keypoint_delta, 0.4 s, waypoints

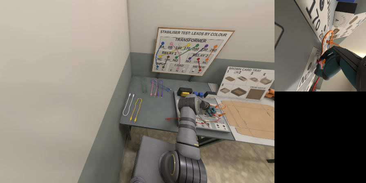R 637 714 335, 45 58 -68, 83 0 55, 2, tips 13 28 91, 16 47 92, 6 38 53. Base. Camera 765, 0 77 64, 100 0 0

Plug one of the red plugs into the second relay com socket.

R501503497504500501496500496t505521487i504481485m500500500 B500500500
